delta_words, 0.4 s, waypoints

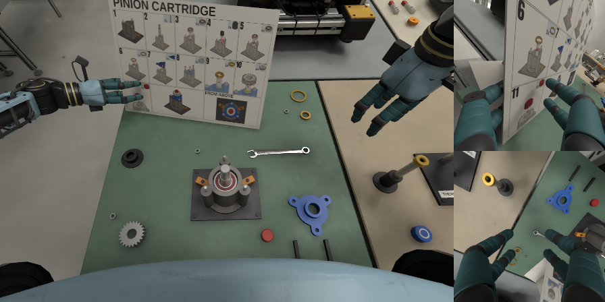R 281 326 260, 0 100 0, -85 0 -53, 47, tips 19 -32 131, 19 32 130, -19 31 131, -19 -31 131. L -272 470 476, 82 33 46, 57 -47 -67, 48, tips 19 32 131, 19 -32 131, -19 -32 131, -19 32 131. Base. Camera 542, 0 87 49, 100 0 0

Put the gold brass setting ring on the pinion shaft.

R right 0 open 1t500500500i500500500m500500500r500500500 L right 1 up 2 near 23 ccw 2 open 1t500500500i500500500m500500500r500501500 B500500500
